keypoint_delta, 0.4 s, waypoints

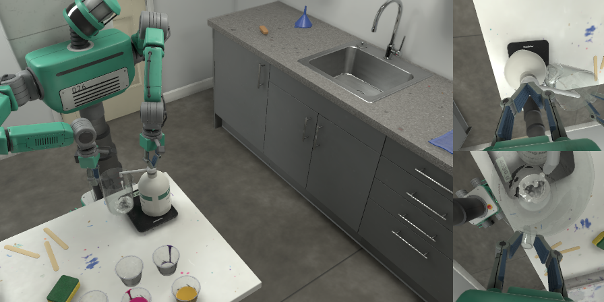R -474 1077 1163, 0 100 0, -1 0 -100, 23. L -264 1028 1188, -9 99 -9, -75 -13 -65, 0. Base. Camera 2040, 0 63 78, 100 -1 0

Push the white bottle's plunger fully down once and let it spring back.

R500500499501500478502500523 L500521500499500502499500502 B500500500
